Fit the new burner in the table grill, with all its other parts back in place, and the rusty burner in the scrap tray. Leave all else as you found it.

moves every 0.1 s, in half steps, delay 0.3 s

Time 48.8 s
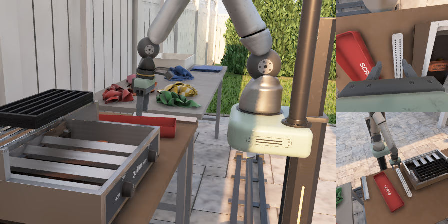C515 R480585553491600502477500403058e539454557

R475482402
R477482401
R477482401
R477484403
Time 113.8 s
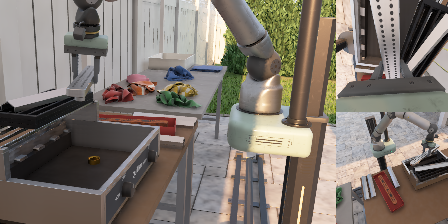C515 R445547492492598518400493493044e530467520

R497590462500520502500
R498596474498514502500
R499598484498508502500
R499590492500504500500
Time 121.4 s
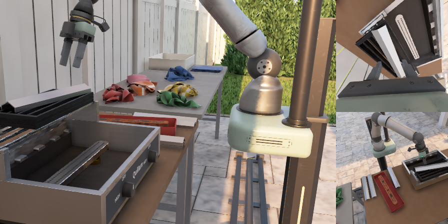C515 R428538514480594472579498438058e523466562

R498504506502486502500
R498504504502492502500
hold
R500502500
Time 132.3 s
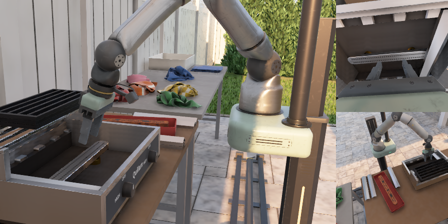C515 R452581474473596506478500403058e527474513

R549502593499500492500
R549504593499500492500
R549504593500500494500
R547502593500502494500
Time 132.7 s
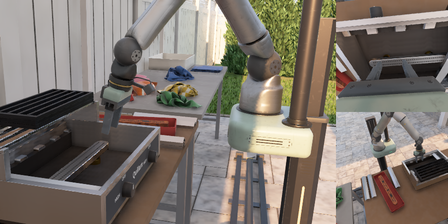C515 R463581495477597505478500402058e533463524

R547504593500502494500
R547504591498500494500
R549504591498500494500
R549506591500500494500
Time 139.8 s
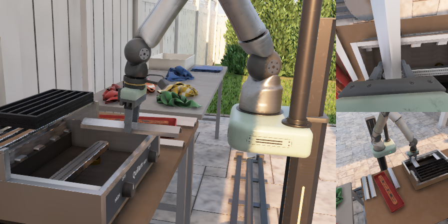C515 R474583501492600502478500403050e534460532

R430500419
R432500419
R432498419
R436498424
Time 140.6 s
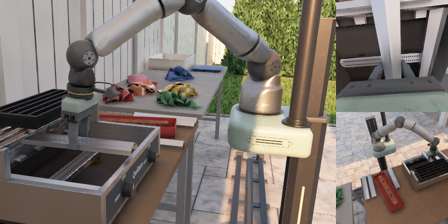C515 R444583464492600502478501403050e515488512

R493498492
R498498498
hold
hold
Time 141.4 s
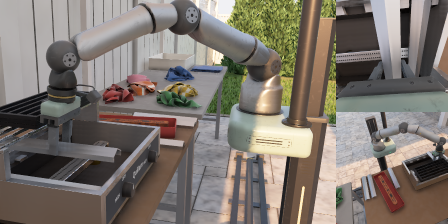C515 R437583455491600502478500403050e511500506

R500530500
R500528500
R500524500
R500524500
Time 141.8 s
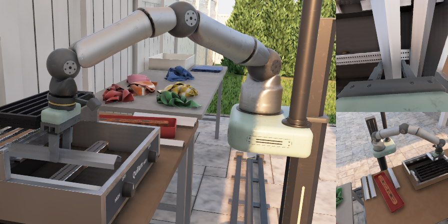C515 R437589455491600502478500403050e511502506

R500524500
R500520500
R500510500
R500504500
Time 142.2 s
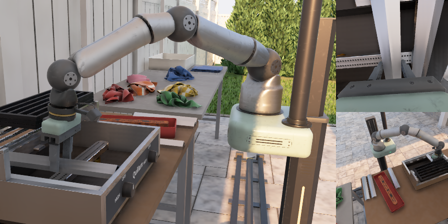C515 R437595455491600502478500403050e510505505

hold
hold
R500502500500502500510
R500502500500502500508
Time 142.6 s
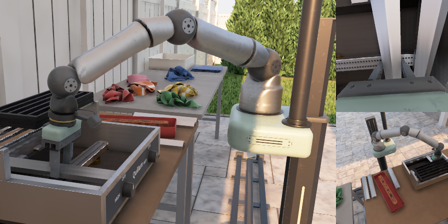C515 R437598455491600502478500403050e509507505

R500500500500500500500
hold
hold
hold
R500488500
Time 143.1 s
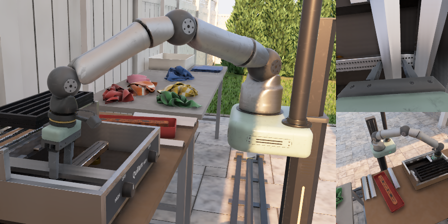C515 R437598455491600502477500403058e509507504

R502472502
R504452506
R507436512
R521438535
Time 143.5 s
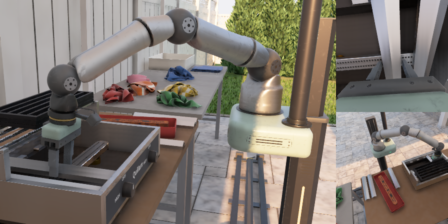C515 R437596455491600502477500403058e510506505

R534446560
R544460577e528408558
R550476587
R553488590
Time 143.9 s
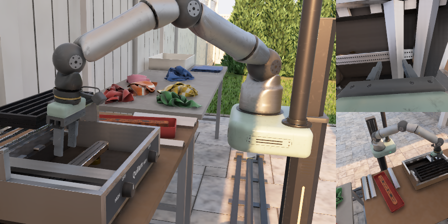C515 R440583461491600502477500403058e513495508

R555492592
R553498592
R553502592
R553504590
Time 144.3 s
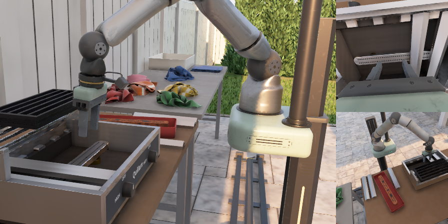C515 R451578480491600502477500403058e520475521

R553506590
R553508592
R553510592
R553510590
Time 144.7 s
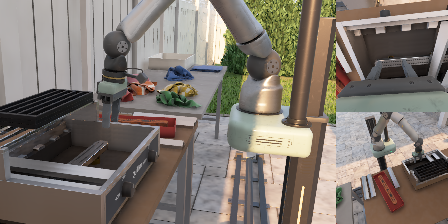C515 R463579501491600502477500403058e528464532

R553512590
R551512591
R551514591
R553516590
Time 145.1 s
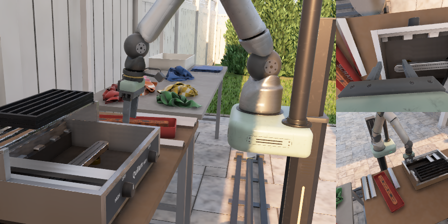C515 R475581522491600502477500403058e536456542

R553516590
R551520591
R550526587
R544532575
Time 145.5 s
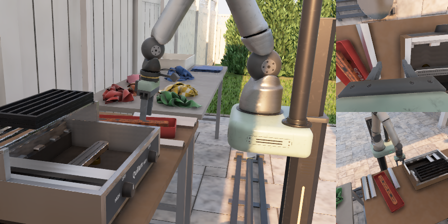C515 R486584542491600502477500403058e542452550

R535536562
R523538542
R512534521
R505522508
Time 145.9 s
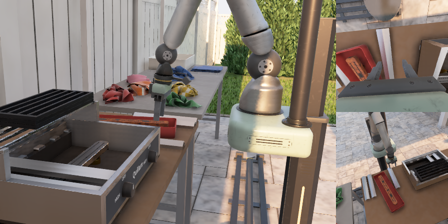C515 R496591560491600502477500403058e544451559

R502508502
R500502500
hold
hold
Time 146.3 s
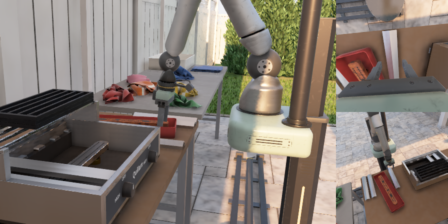C515 R499597565491600502477500403058e539454562

hold
R490504503
R476508506
R457518511
R441530514500498500500
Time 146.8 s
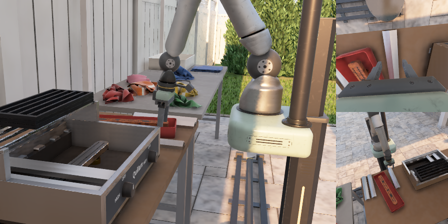C515 R499597565491600502477500403058e538455562

R439544514
R451554512500500500500
R470554506
R488546501
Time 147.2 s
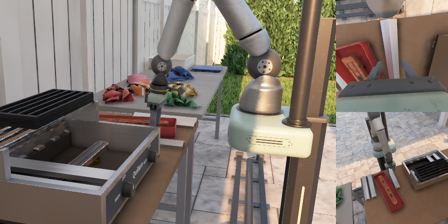C515 R490601567491600502478500403058e531460564

R498538500
R502532500
R500520500
R500508500
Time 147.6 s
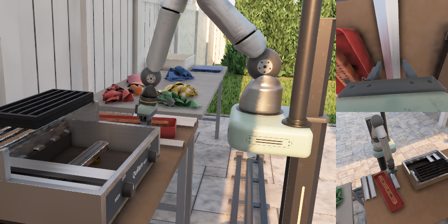C515 R482613569492600502478500403058e519469565

hold
R500500500
R500500500500500500460
R500500500500500500460
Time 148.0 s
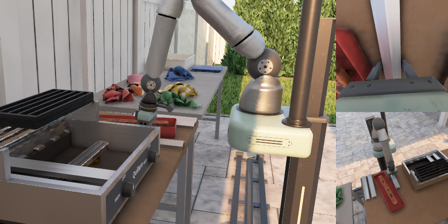C515 R483617569491600502478500403058e516473565

R500500500500500500460
R500500500500500500490
R500500500500500500490
R500500500500500500490
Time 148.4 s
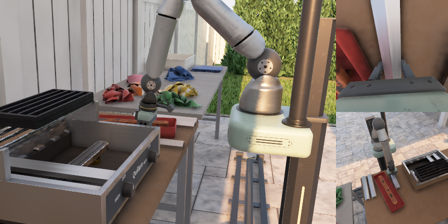C515 R483617569491600502478500403050e516473565

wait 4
R500492500
R500484500
R500470500
R500462500
R500464500
R500472500
R500484500
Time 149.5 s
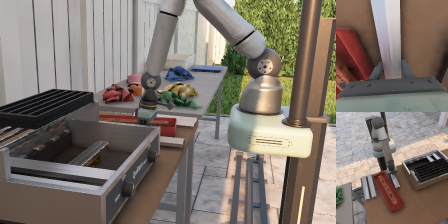C515 R482614569491600502478500403050e519470565

R500494500
hold
hold
R503490492
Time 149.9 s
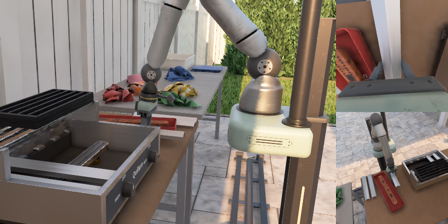C515 R483608569491600502478500402050e523466565

R505480480
R509464459
R514450443
R517438433
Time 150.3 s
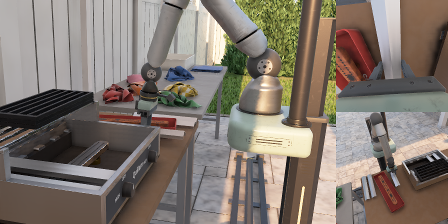C515 R483607567491600502478500403050e524465565

R517434427
R516436419
R512442415
R505458407
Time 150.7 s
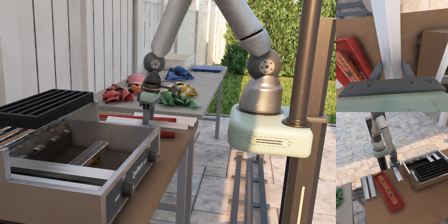C515 R486595554491600502478500403050e532458557

R495474402
R481488401
R469496404e475518466
R453498409
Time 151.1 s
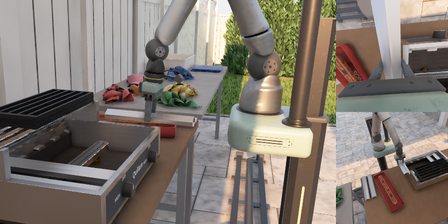C515 R488584534491600502478500403050e544452547

R442500416
R436500420
R432498423
R426498427
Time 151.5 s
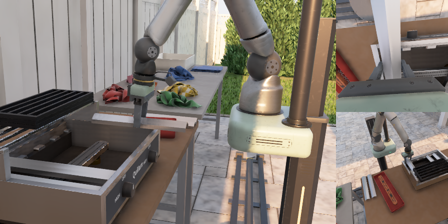C515 R480583513492600502478500403050e539455539

R425498429
R423498431
R425498433
R430500441
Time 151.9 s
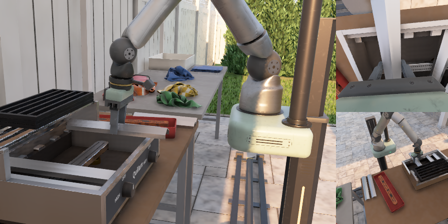C515 R464583496492600502478501403050e529464530

R438500448
R451498461
R466498474
R481498487
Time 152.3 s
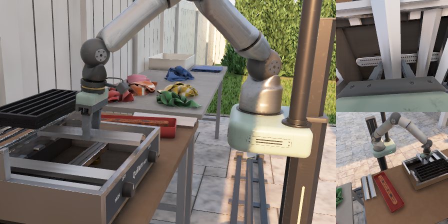C515 R448583482492600502478500403050e520476522

R492498495
hold
hold
hold
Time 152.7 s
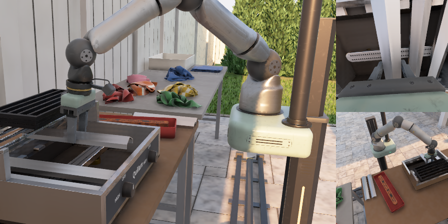C515 R442583477492600502478500403050e515483518

R500510500
R500524498
R500534498
R502536500
R502536500
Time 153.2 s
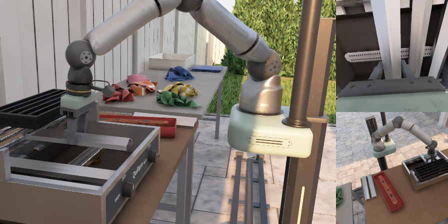C515 R442585477492600502478500403050e515484518

R500532500
R500530500
R500526500
R500514500
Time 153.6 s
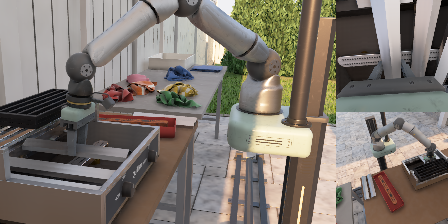C515 R442593476491600502478500402050e513487517

hold
hold
hold
R500500500500500500510
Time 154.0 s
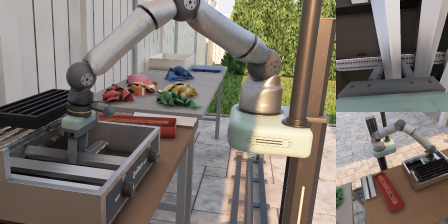C515 R442598477491600502478500402050e511490516

R500500500500500500508
hold
hold
hold
hold
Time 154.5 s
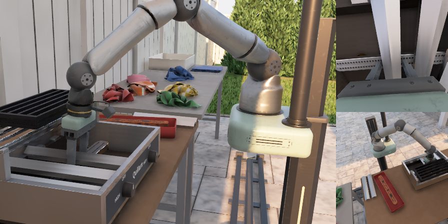C515 R442598477491600502478500402058e511490516

R500488500
R500472502
R502454506
R507444514
R519448539
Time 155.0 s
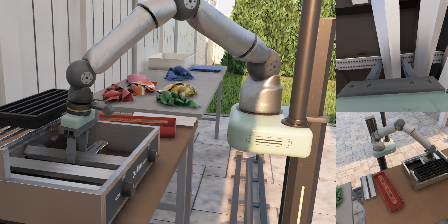C515 R442596477491600502478500402058e512490516

R531458566
R540470585
R545482591
R547492595
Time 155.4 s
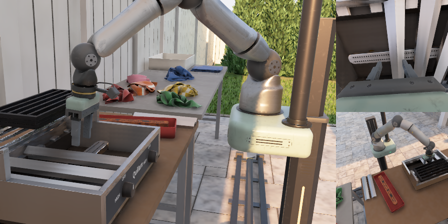C515 R445585483491600502478500402058e516481520

R547496597
R545500597
R545502597
R547504597
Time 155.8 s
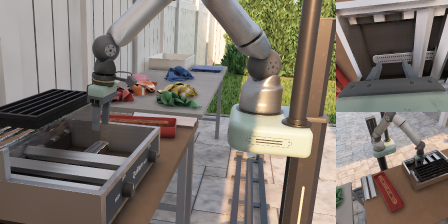C515 R455581504491600502478500402058e523468531

R547506597
R547508597
R547510597
R545510597
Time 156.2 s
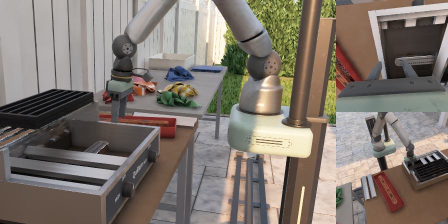C515 R465582526491600502478500402058e530460542

R545510597
R547512595
R547512595
R545512597
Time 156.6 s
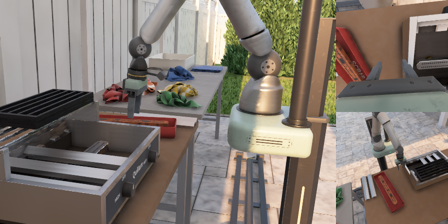C515 R475584548491600502478500402058e536455552

R545512597
R547514595
R545514595
R545516597
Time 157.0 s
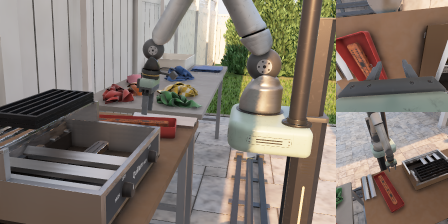C515 R485587569491600502478500402058e541453562

R547516595
R547516595
R545516595
R545516597
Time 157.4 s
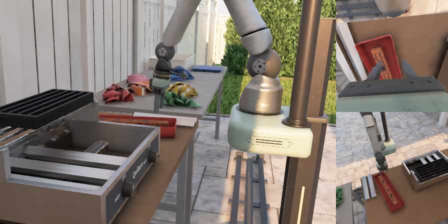C515 R496590591491600502478500402058e544454574

R545516595
R542514587
R536512576e528516552
R528510558
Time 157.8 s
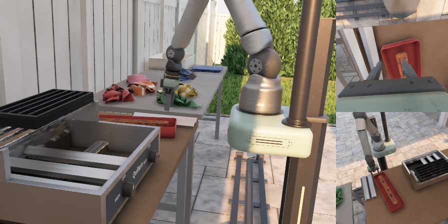C515 R506594612491600502478500402058e549456587

R519508541
R510504521
R505502508
R502500502
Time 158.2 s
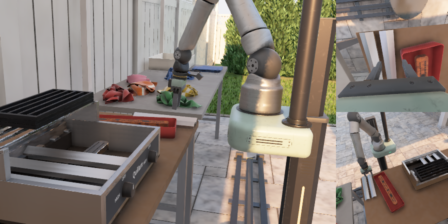C515 R513597628491600502478500402058e554459599

hold
hold
R488504503
R474508506
R457518509
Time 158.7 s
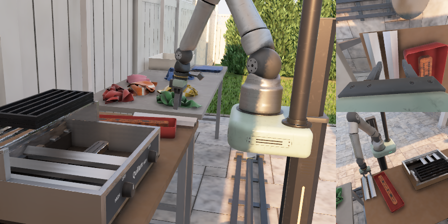C515 R514597630491600502478500402058e555460601

R441530514
R439544514
R451554512
R470554506
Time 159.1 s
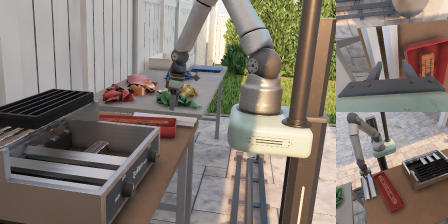C515 R509599631491600502478500403058e551463602

R488548503
R498538500
R500530502
R500520500
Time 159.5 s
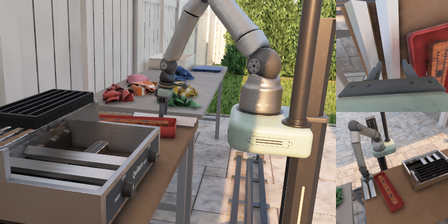C515 R498610633492600502478500402058e540473607

R500508500
hold
hold
R500500500500500500460
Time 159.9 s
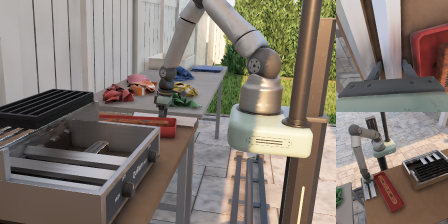C515 R498617634491600502478500403058e537478610

R500500500500500500460
R500500500500500500460
R500500500500500500490
R500500500500500500490
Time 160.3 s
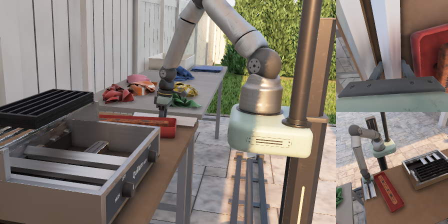C515 R498617634491600502478500403049e537478610

R500500498500500500490
hold
R500500500
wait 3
R500492500
R500484500
R500470500
R500462500
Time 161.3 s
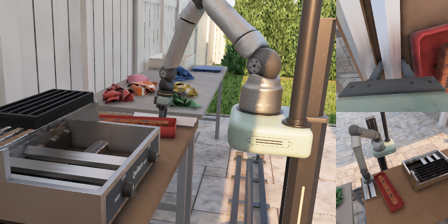C515 R498617633491600502478500403050e537478610

R500462500
R500472500
R500486500
R500494500
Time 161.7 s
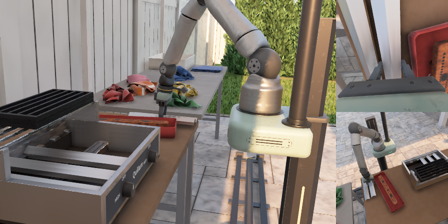C515 R498612633491600502478500402050e539474608

hold
R500498500
hold
hold
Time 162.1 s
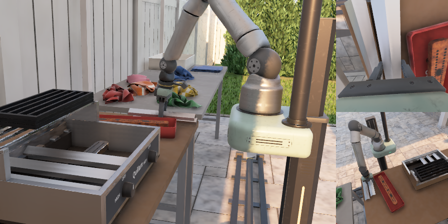C515 R498608633491600502478500403050e541472606

R500486498
R499472492
R498456470
R496446446
R496448424
R495456410
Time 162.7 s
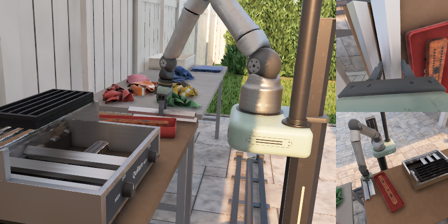C515 R498605633491600502478500403050e542469605

R495464404
R495468400
R493472400
R493476398
